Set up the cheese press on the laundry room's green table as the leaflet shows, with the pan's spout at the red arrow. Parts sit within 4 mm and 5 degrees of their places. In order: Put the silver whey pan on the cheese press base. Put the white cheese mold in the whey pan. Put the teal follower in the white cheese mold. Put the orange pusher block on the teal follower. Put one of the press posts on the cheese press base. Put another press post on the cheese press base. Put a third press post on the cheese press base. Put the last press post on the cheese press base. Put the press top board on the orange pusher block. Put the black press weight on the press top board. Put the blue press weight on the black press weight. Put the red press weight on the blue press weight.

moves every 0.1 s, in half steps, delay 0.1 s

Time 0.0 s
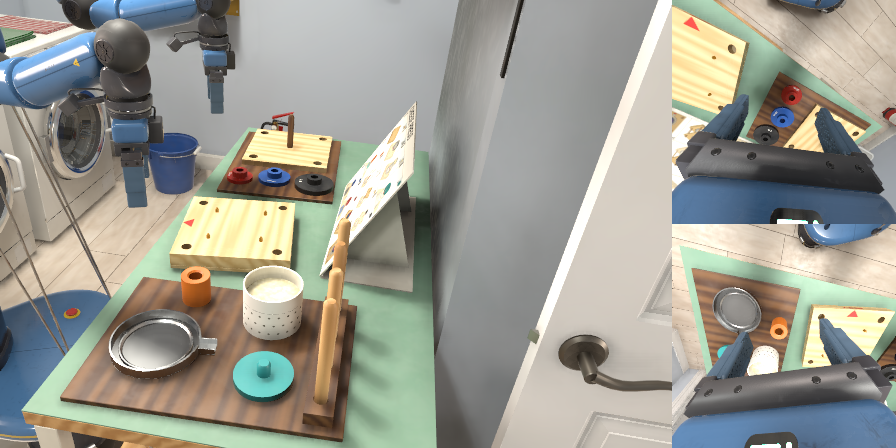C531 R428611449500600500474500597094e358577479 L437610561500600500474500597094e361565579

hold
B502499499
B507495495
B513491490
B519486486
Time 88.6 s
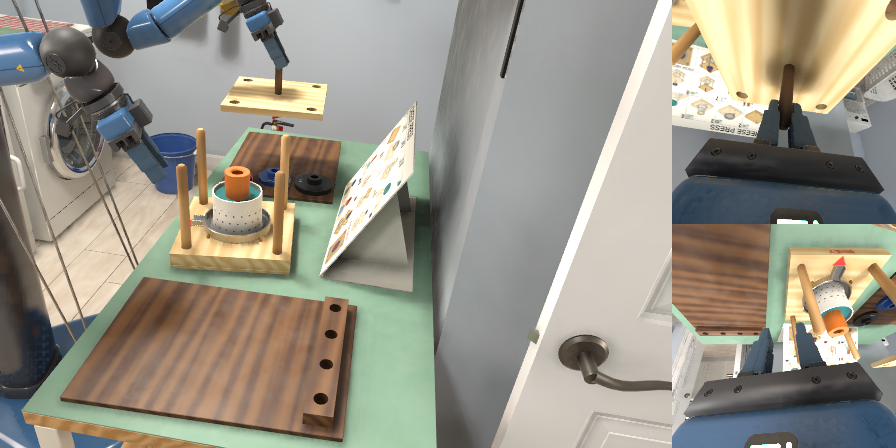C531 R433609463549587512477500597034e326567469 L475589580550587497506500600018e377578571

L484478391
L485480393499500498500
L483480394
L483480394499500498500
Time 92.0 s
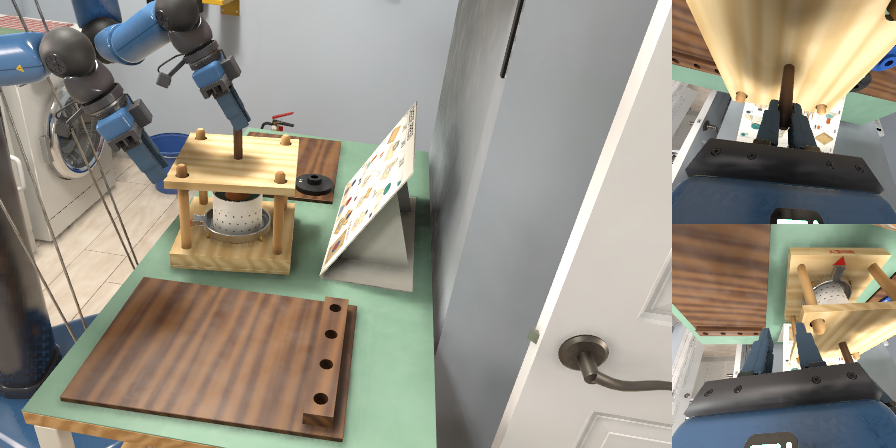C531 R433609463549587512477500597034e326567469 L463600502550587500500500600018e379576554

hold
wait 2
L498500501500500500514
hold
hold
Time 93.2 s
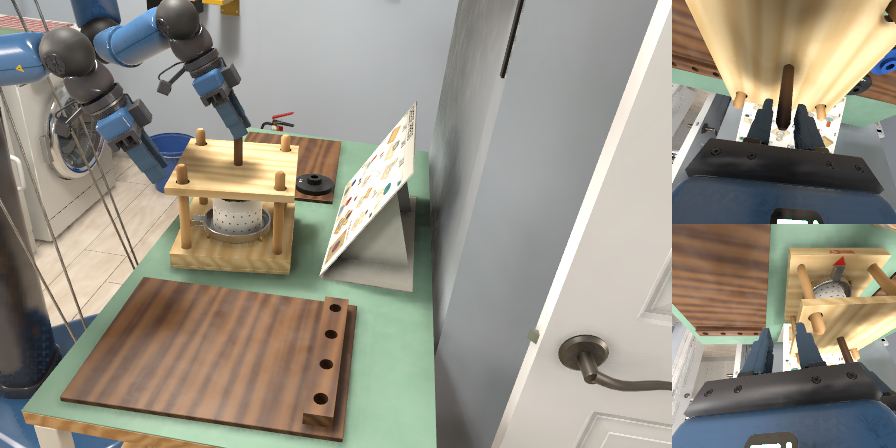C531 R433609463549587512477500597034e326567469 L463602502550587500500500600032e379577554

R525500484495500515500 L500448500
R539502468495500522500 L502424499
R545502449495500525500 L506418506501500502538
R543500431494500520500 L522448534501502502500
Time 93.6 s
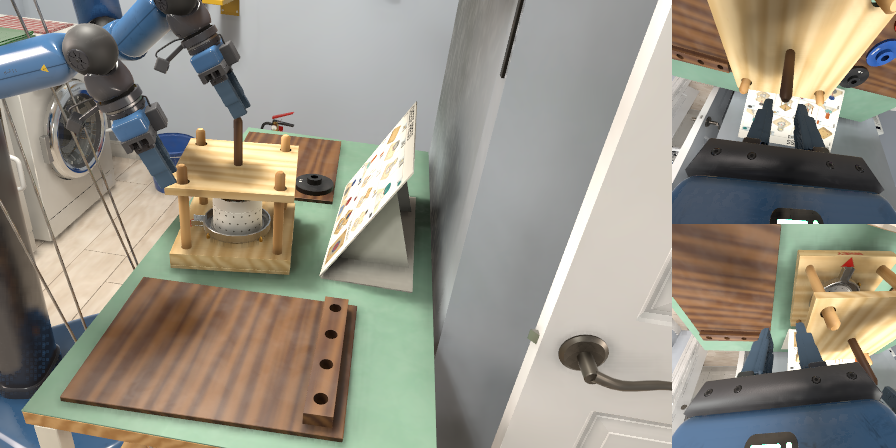C531 R438609459540591510477500597034e338573468 L463592502550587500500500600032e381576552

R537498421495500515500 L538488566499502503500
R531498420497500509500 L542522580499502503500
R526498426497500507500 L541542581501502502500
R517498441497500507500 L539552578501504502500
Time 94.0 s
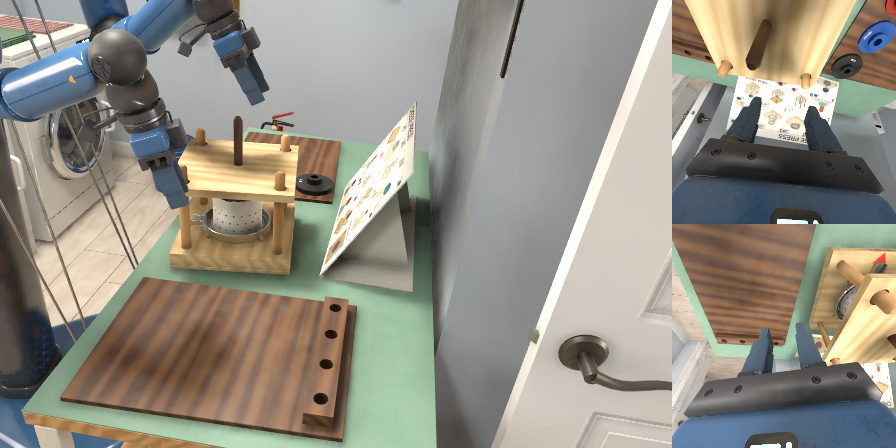C531 R447609440528596507477500597034e359578467 L471589516548588499502500600068e384575554

R512500459 L539552575501504502500
R507500478 L539552575501502502500
R503500493498502501500 L540554576499502503500
L540554576499502503500
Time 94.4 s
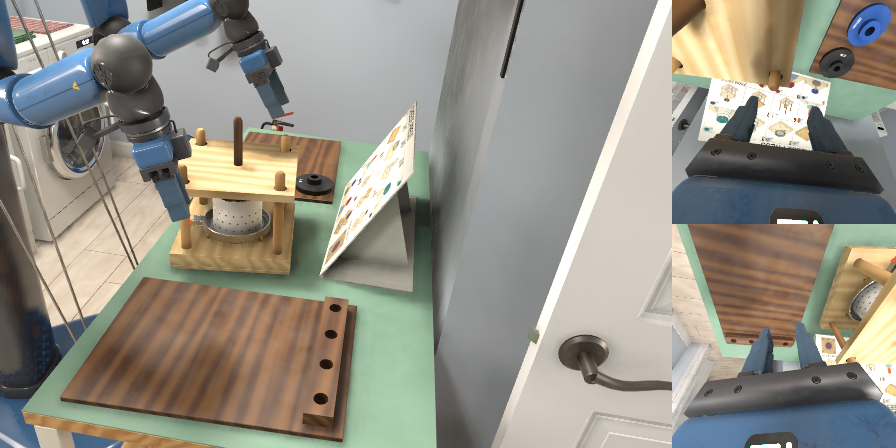C531 R450609433526596506477500597034e368579464 L480601533546589498505500600070e383577561

L540552576501502502500
L542552575501502502500
L541552574501502502500
L540554572501502502500
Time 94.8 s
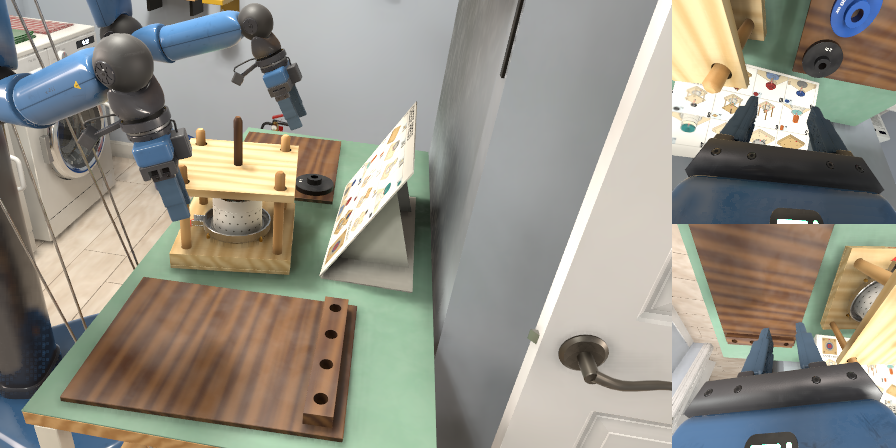C531 R449609433525597505477500597034e368579464 L488611548544590497506500600070e386576565

L539560570501502502500
L534566564501502502500
L530574557501502502500
L524580544
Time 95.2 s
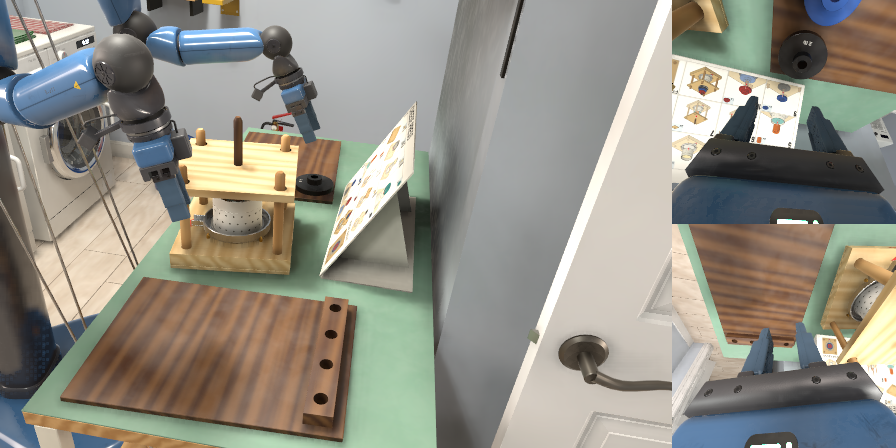C531 R450609433525597505477500597034e368579464 L497625563543590497508500600070e392575568

L516580528500502500500
L507566514
L503546505
L498524501
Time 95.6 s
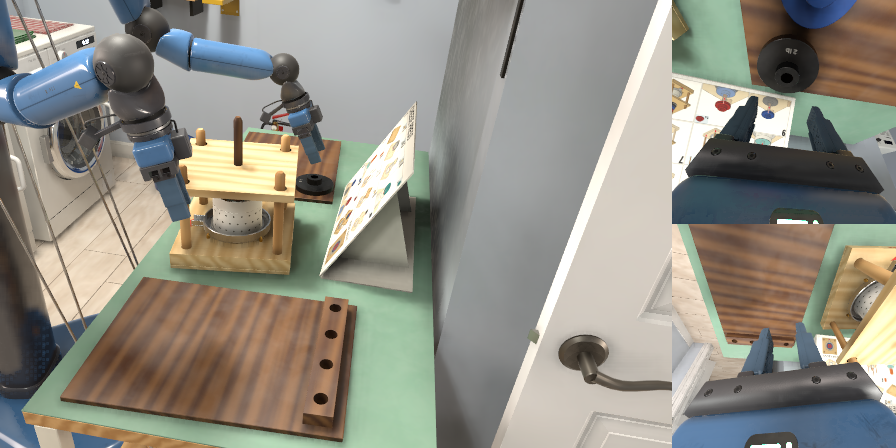C531 R450609433525597505477501597034e368579464 L501643571542591496510500600070e398572570

hold
hold
hold
L502518499500500500486
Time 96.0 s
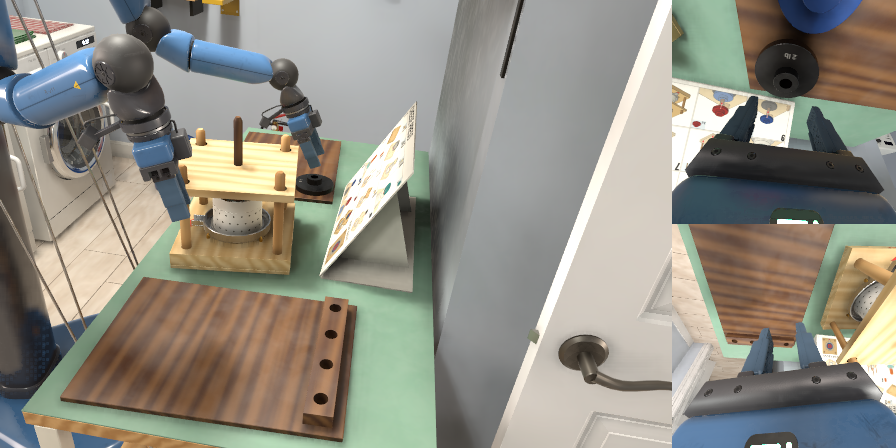C531 R449609433525597505477500597034e368579464 L501645571542591496509500600070e398572570

L502538499
L501548497
L501550497
L500542500
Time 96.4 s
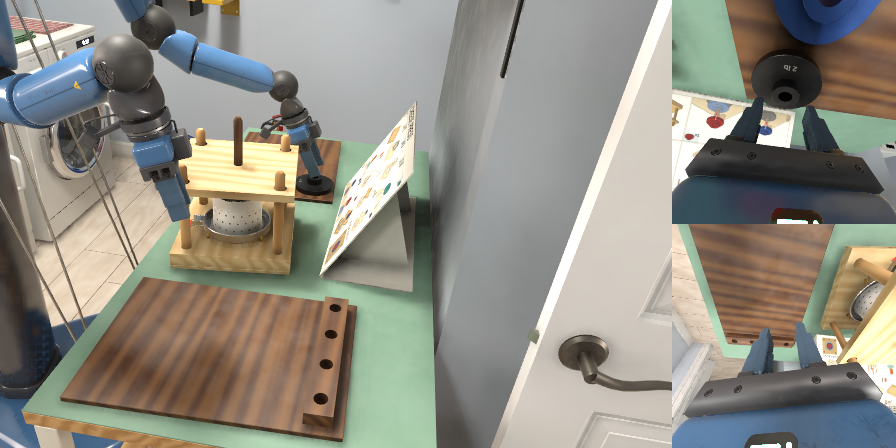C531 R450609433525597505477500597034e367579464 L501654570542591496510500600056e401571570

L498528501
L500514500
L500504500
hold
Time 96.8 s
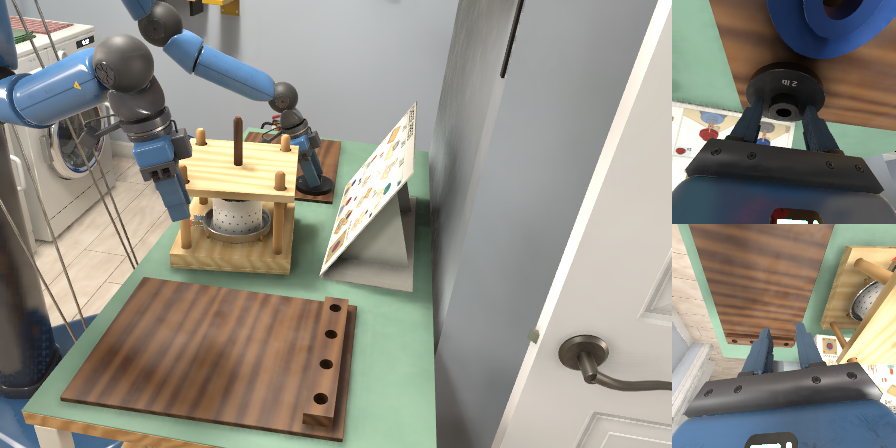C531 R450609433525597505477500597034e368579464 L501659570542591496509500600056e405569570

hold
L498500501500500500460
L500500500500500500460
L500498500500500500460
hold
L500500500500500500460
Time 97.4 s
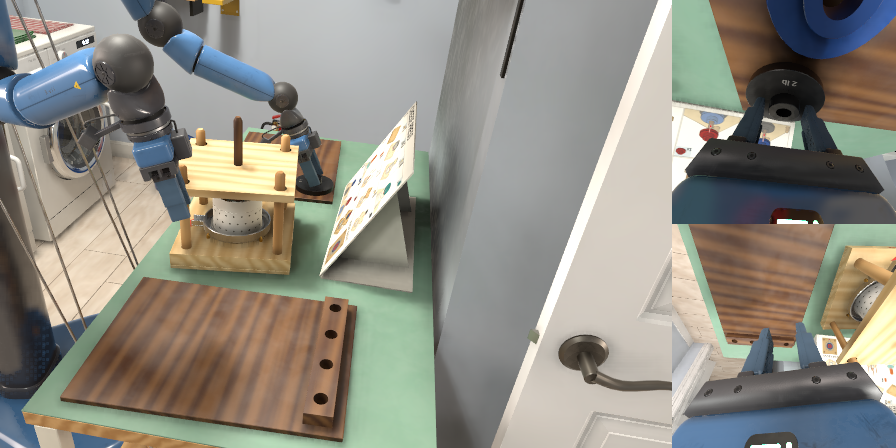C531 R450609433525597505477500597034e368579464 L501659570542591496510500600045e405569570

L500500500500500500460
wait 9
L500502500
hold
hold
L500476500
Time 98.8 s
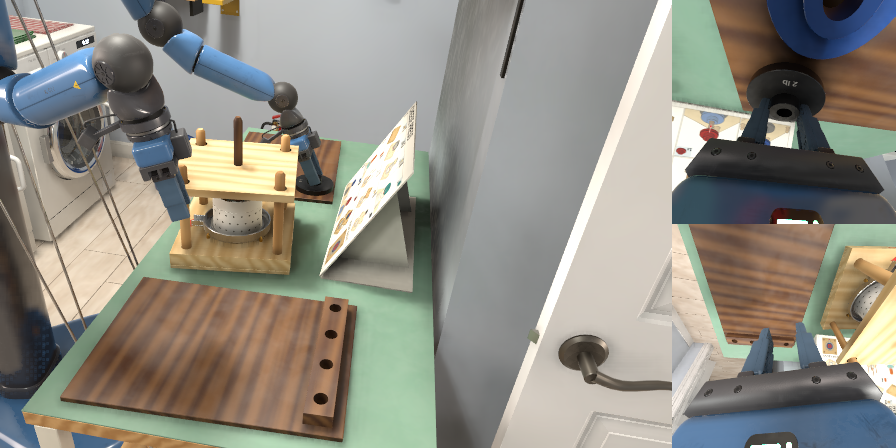C531 R449609433525597505477500597034e368579464 L501659570542591496510500600040e405569570

L500448500
L507412500
L502388499
L498380494
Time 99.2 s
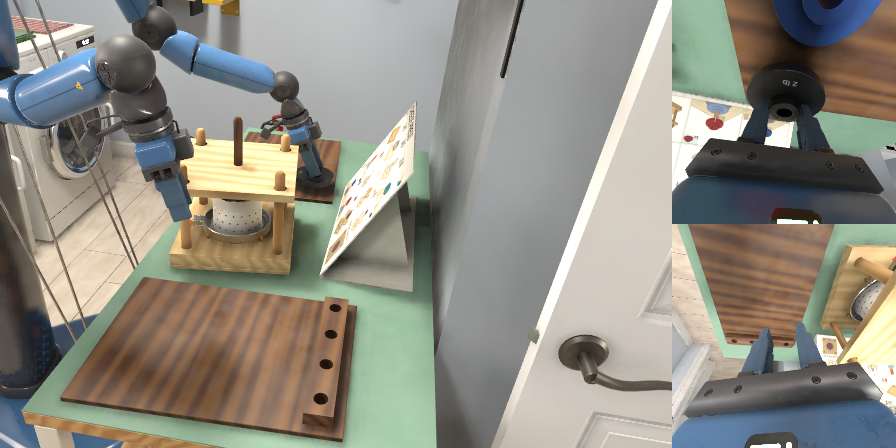C531 R450609433525597505477500597034e368579464 L501650571541591496510500600040e400571570

L493384486501502497500
L486394468501506497500
L479402454499510498500
L471412440499514498500
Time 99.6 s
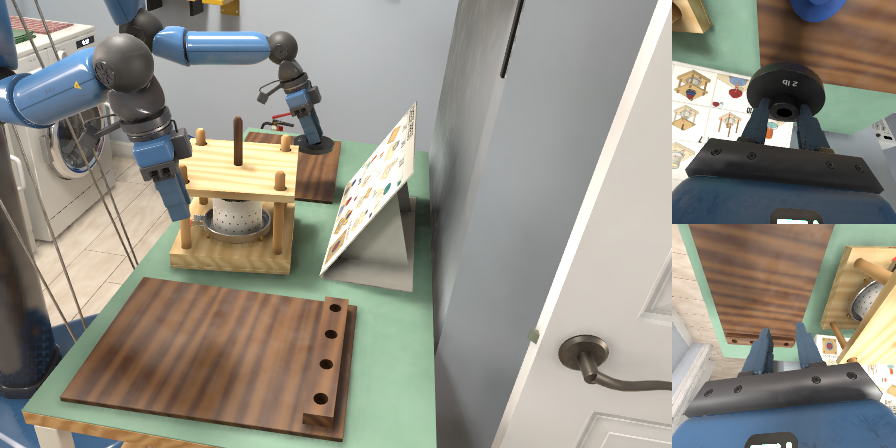C531 R450609433525597505477501597034e368579464 L498627567541591495512500599040e394574569

L465416432501516497500
L461422425501516497500
L459426422499516498500
L458432420499518498500
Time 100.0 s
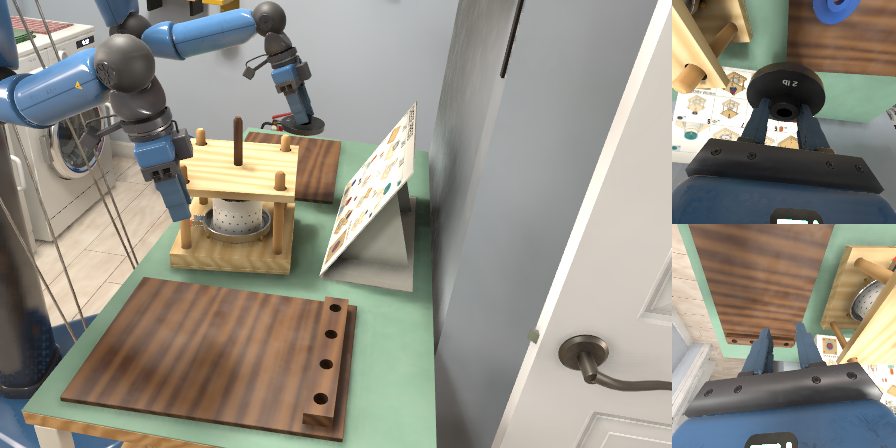C531 R450609433525597505477500597034e368579464 L491610553541591491522500597040e389575566

L457436419499518498500
L455436417499518498500
L455438417499518498500
L454440415499518498500
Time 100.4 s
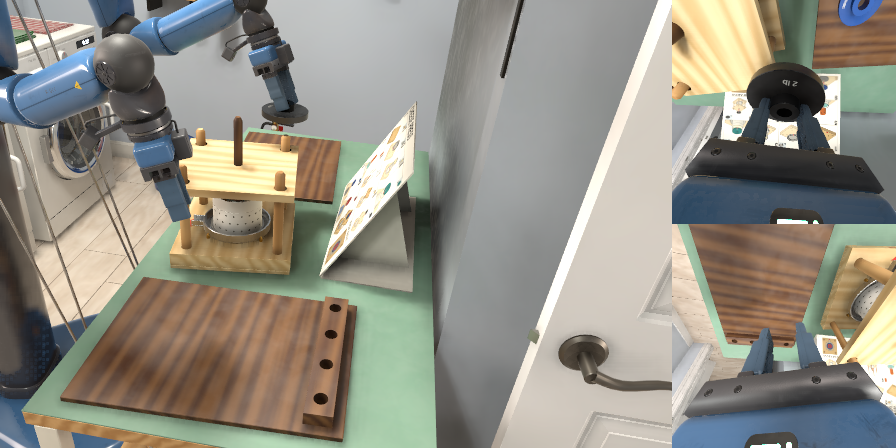C531 R450609433525597505477500597034e368579464 L481598536539591486535500594040e387576563

L452438415499518498500
L453438416498518497500
L453442416498520497500
L453458416499518498500
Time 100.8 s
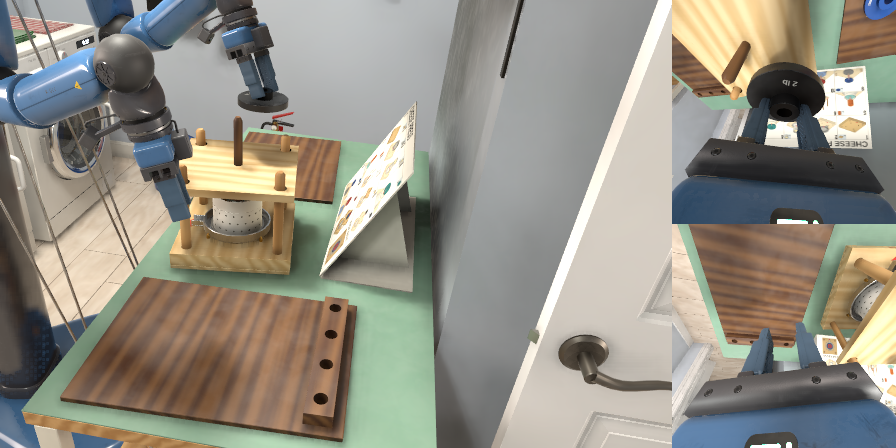C531 R450609433525597505477500597034e368579464 L470586517537591481547500588040e387575558

L457476423499516498500
L472504449499512498500
L486522475
R498498501 L494516494
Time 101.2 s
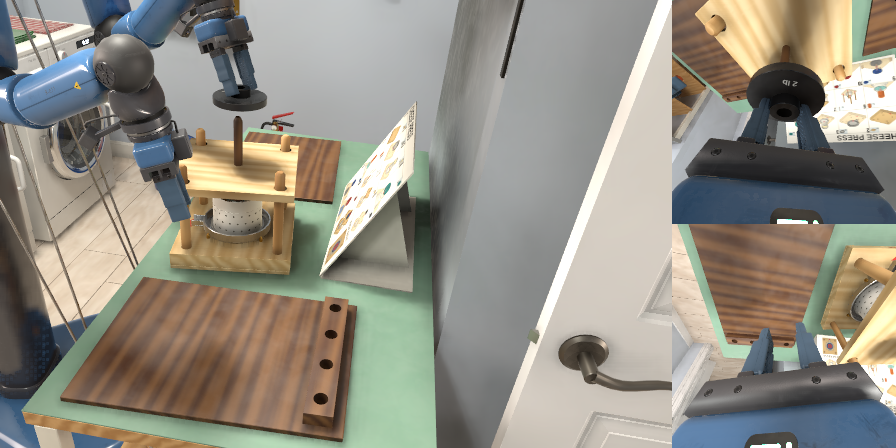C531 R450609433525597505477500597034e368579464 L462583502535591476557500582040e386575553

L497500499
hold
hold
hold
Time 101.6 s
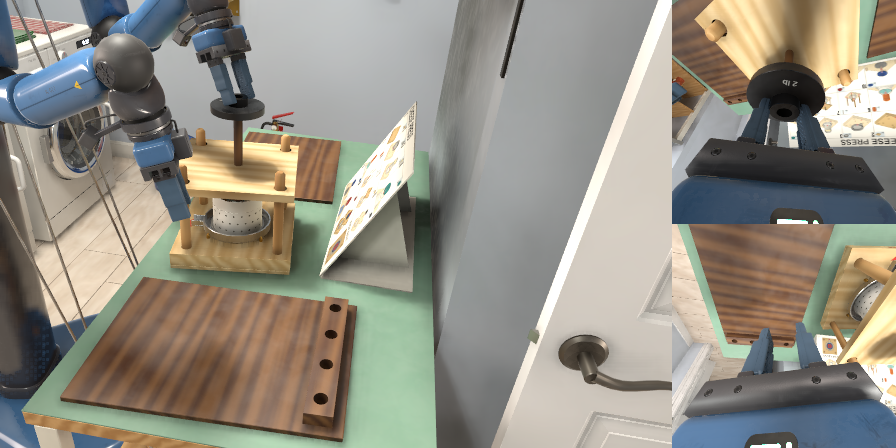C531 R450609433525597505477501597034e368579464 L461586501535591476557500582040e385575554

hold
hold
L497492502
hold
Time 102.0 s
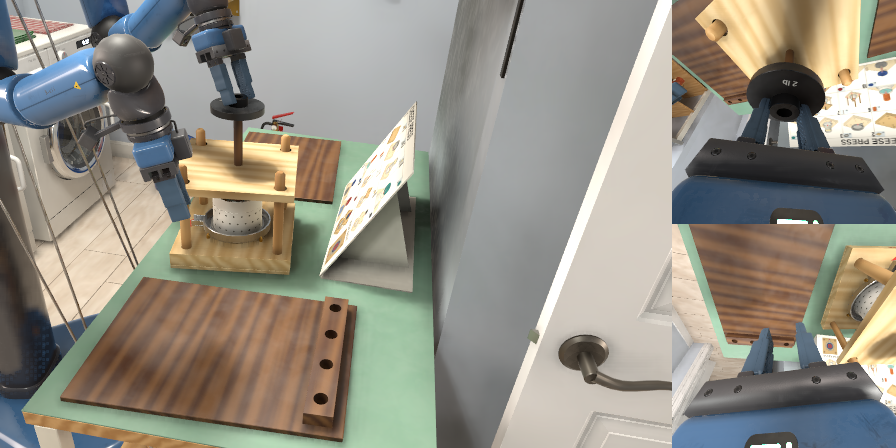C531 R450609433525597505477500597034e368579464 L461586501535591476557500582040e385575554

hold
L497494499
hold
L499500498500502500500
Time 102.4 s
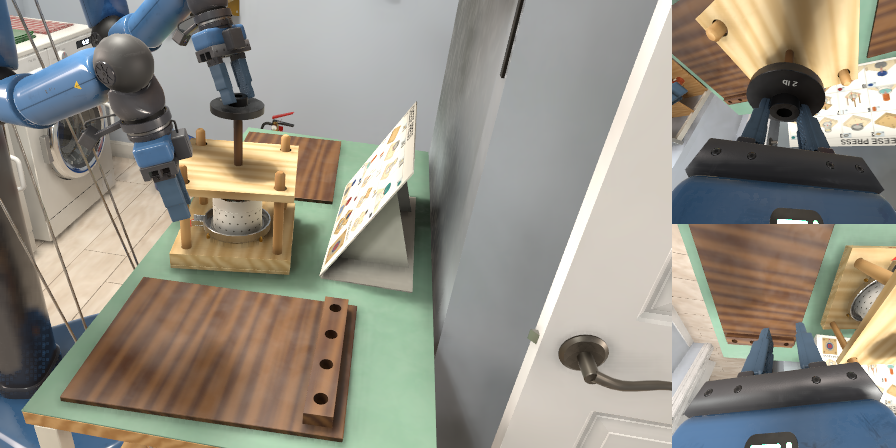C531 R450609433525597505477500597034e368579464 L461586501535591476557500582040e385575554

L500514500
L498522501
L498524501
L498530501
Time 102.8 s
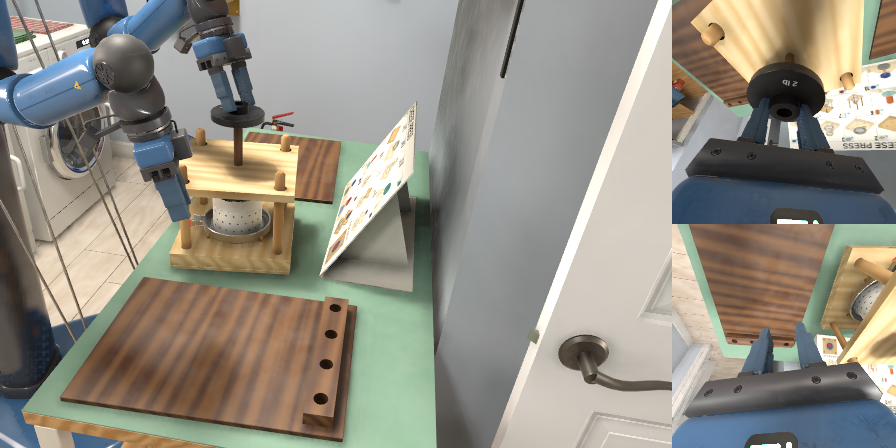C531 R450609433525597505477500597034e368579464 L462591501534591476558500581040e384576555

L498542501
L496550501
L496554501
L497552502
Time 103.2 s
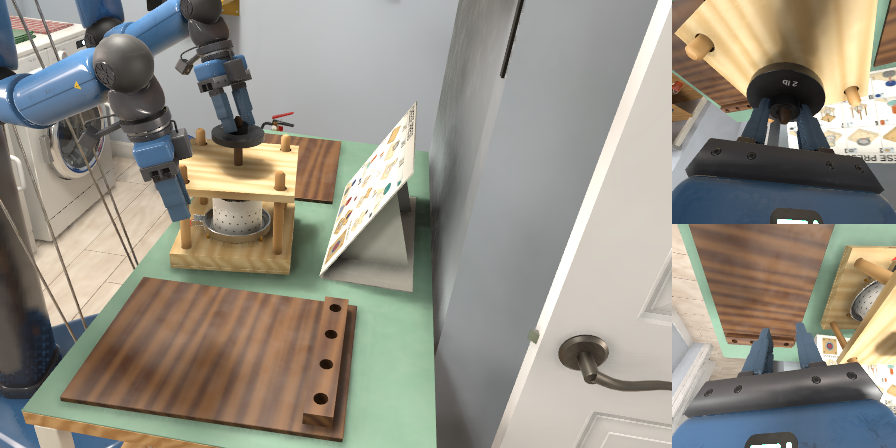C531 R450609433525597505477500597034e368579464 L462600501534591476558500581040e380577557

L497550502
L498540501
L496528501
L497512499
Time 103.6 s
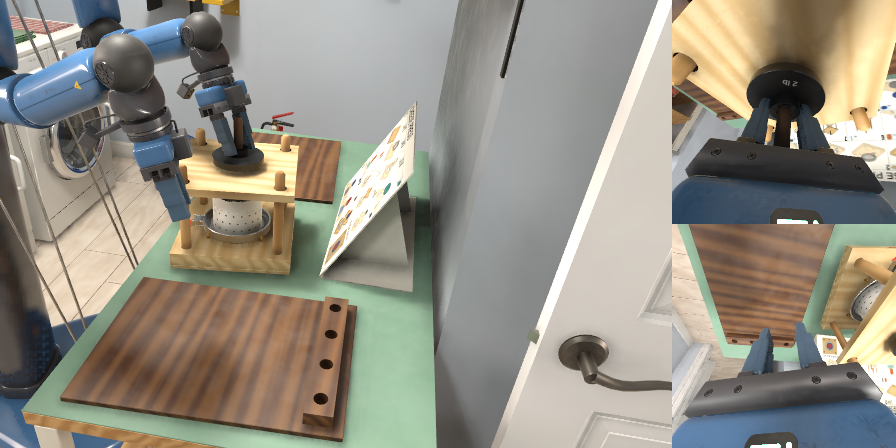C531 R450609433525597505477500597034e368579464 L462613501534591476558500581040e377578559

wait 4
L498496501
hold
hold
L499502503500500500512
hold
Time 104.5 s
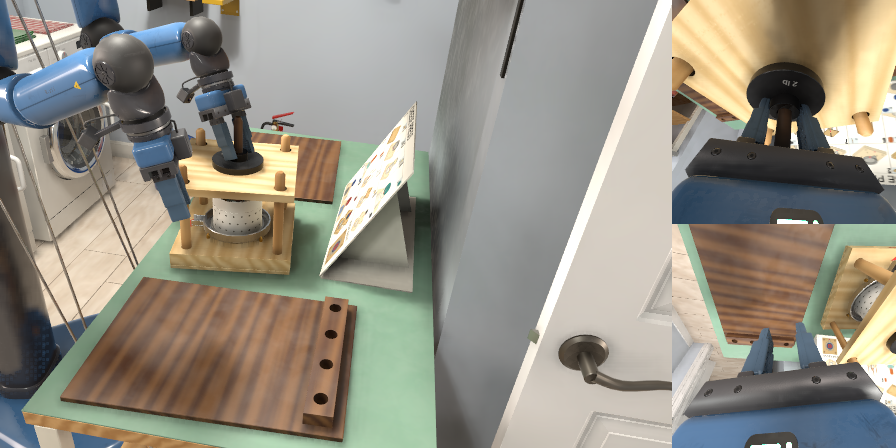C531 R450609433525597505477500597034e368579464 L462614501534591476558500581040e377578560

hold
hold
hold
L500500500
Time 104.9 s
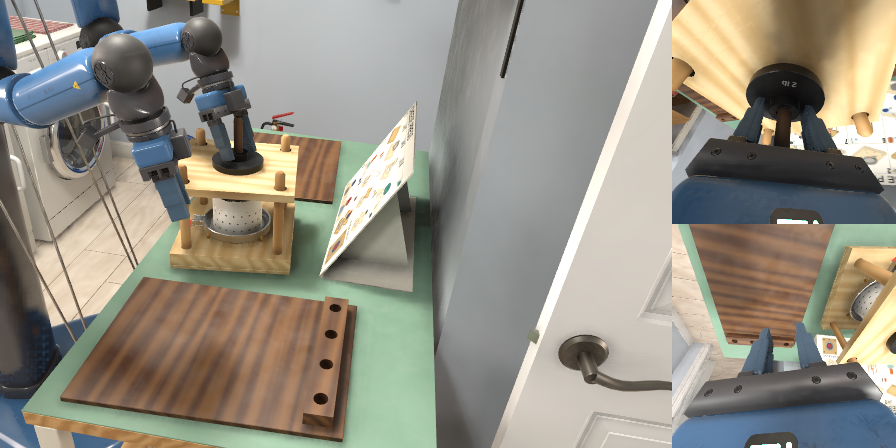C531 R449609433525597505477500597034e367579464 L461615501535591475558500581052e377578560

hold
hold
L483484511
L466466525
L455456541
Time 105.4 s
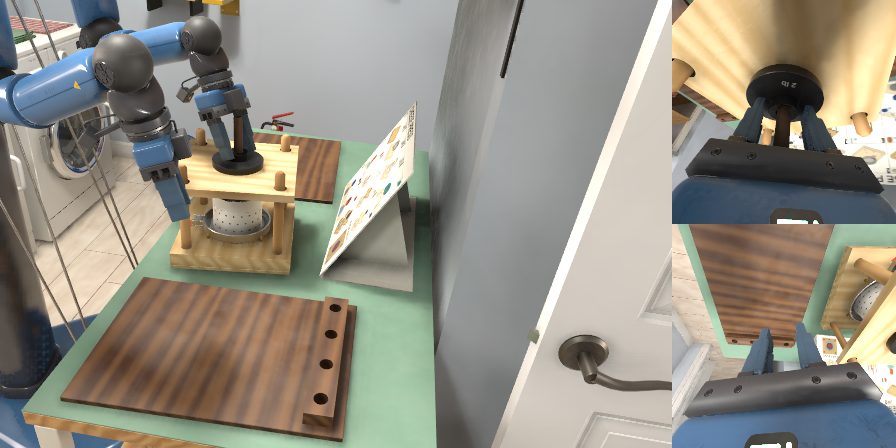C531 R449609433525597505477500597034e367579464 L460613502534591476558500581052e376578560

L454458558500500500518
L479482578
L510510592
L528528594
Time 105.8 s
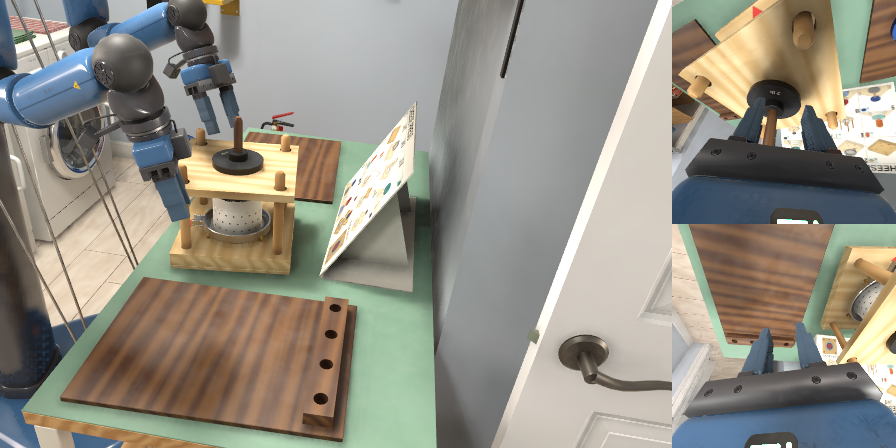C531 R449609433525597505477500597034e368579464 L452606515535590475558500581052e367579567

L534534592
L534536592
L533536591
L531536592
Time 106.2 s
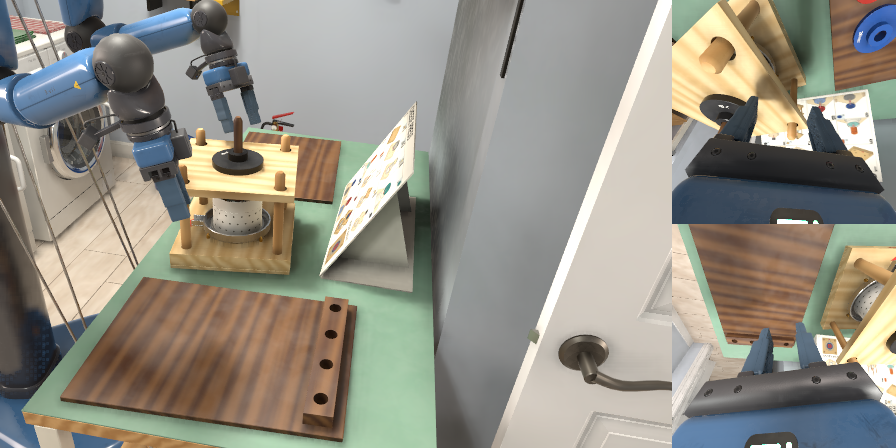C531 R450609433525597505477500597034e368579464 L459613535534591475558500581070e364579569

L532534594
L534536592
L535540590
L532550582
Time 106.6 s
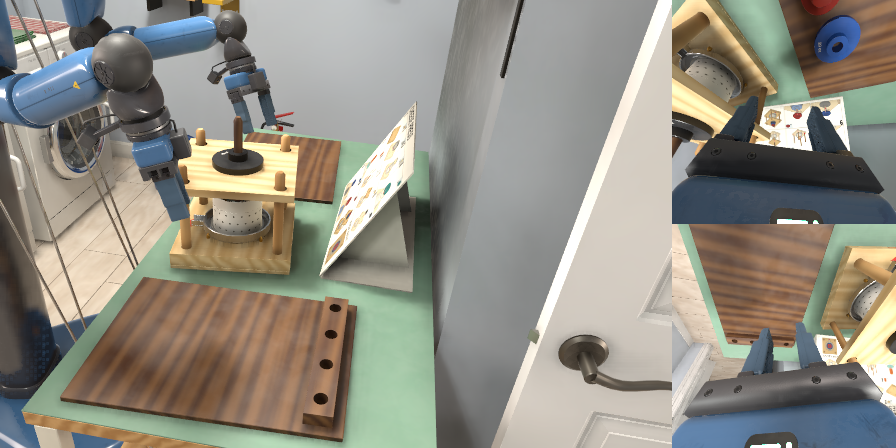C531 R449609433525597505477500597034e368579464 L466621556534591475558500581070e367579569

L527562575
L521574558
L515578541
L508566523
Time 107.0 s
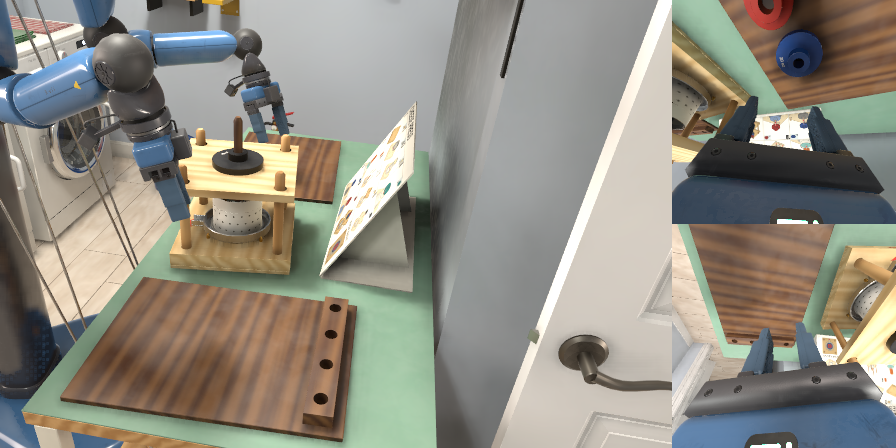C531 R449609433525597505477500597034e368579464 L473635572534591475558501581070e374579571

L501548509
L501524502
L500506500
hold
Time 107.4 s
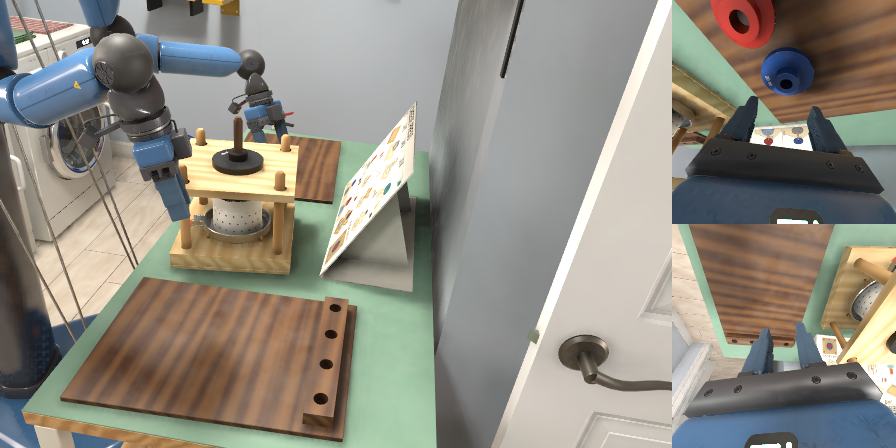C531 R449609433525597505477500597034e368579464 L474646575534591475558500581070e377578572

hold
L499518498500500500486
L501536497
L501546497
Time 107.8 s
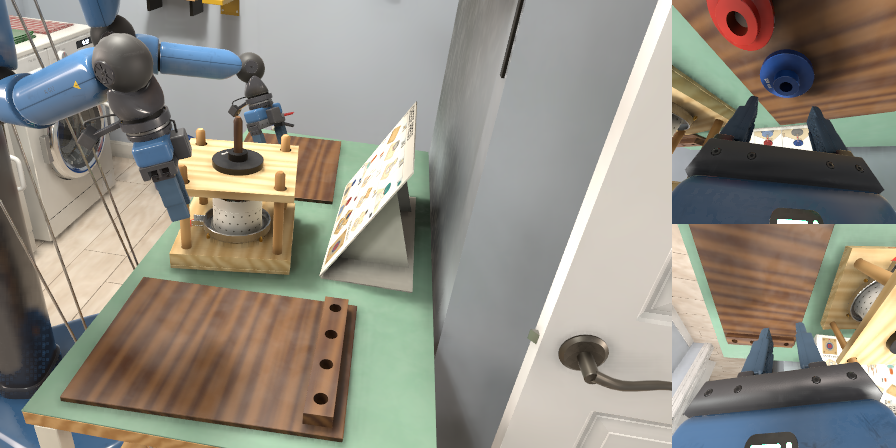C531 R449609433525597505477500597034e368579464 L474649575534591475558500581070e377578572

L499550498
L499542498
L500528500
L498514501
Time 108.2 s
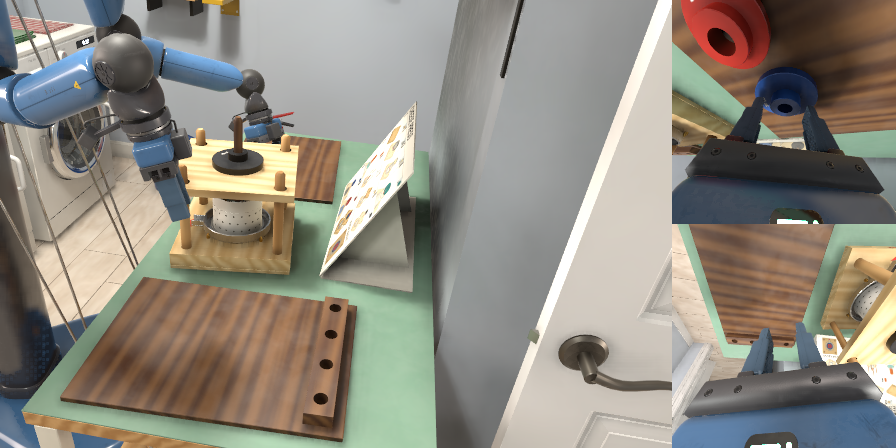C531 R449609433525597505477500597034e368579464 L474658575534591475558500581056e380578573

hold
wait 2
L500500500500500500460
L500500500500500500460
L500498500500500500460
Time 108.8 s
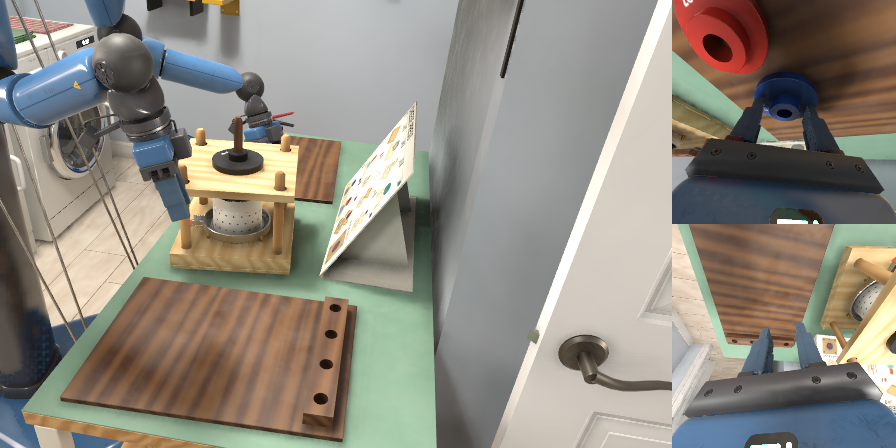C531 R449609433525597505477500597034e368579464 L474660575534591475558500581056e381577573

hold
L500500500500500500460
L500500500500500500490
L500500500500500500490
L500500500500500500490
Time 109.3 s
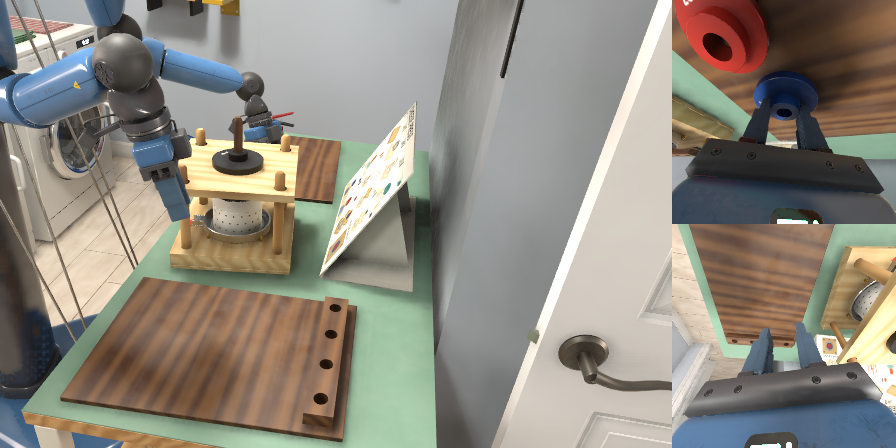C531 R449609433525597505477500597034e368579464 L474659575534591475558500582037e381577573

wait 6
L502502499
hold
hold
hold
L502476499
L502450499
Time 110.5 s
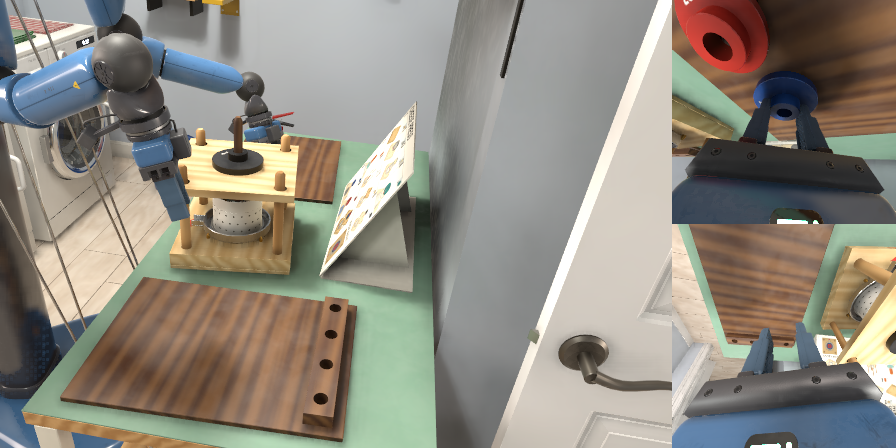C531 R449609433525597505477500597034e367579464 L474659575534591476558500582037e381577573

L503420501
L500398500
L499390496
L498392487
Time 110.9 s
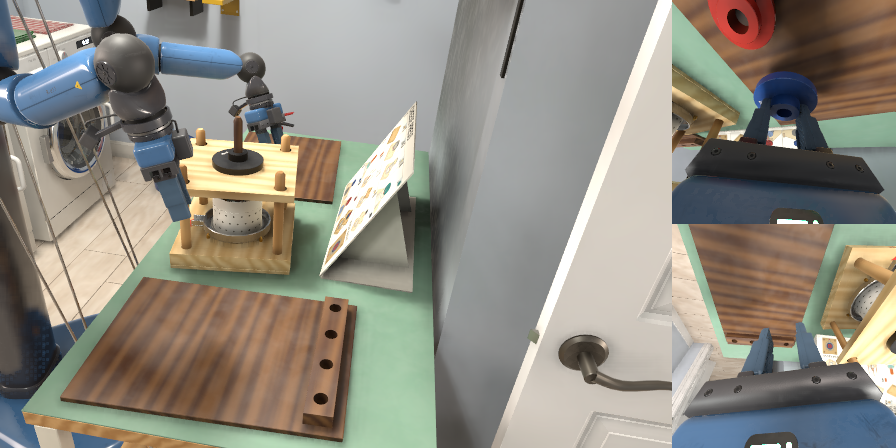C531 R450609433525597505477500597034e368579464 L474647575534591476558500581037e377578572

L496400469
L494406451
L491414439
L490420430
